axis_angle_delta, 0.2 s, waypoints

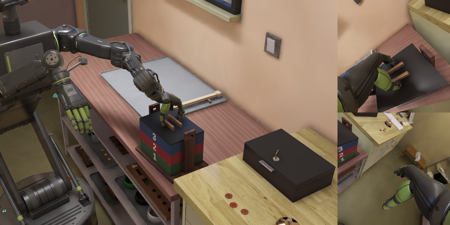R 559 -29 274, 0 0 -100, 100 0 0, 96, tips 15 -12 123, 21 106 124, 4 106 125, -13 107 122, -28 104 102. L 653 305 181, 1 -1 -100, -10 -99 1, 48, tips 15 -14 124, 24 -77 125, 6 -77 125, -10 -43 56, -22 -42 51. Base. Camera 1710 -620 1108, -64 55 -54, 65 76 0

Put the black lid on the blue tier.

right position: 0.0 0.0 0.0; thumb: 0.0 0.0 0.0
left position: 0.0 0.0 0.0; gripper: 5.5; thumb: 0.0 0.3 0.0; index: 0.0 -0.4 0.0; middle: 0.0 -0.7 0.0; ring: 0.0 0.2 0.6; little: 0.1 0.2 0.5
base: 0.0 0.0 0.0
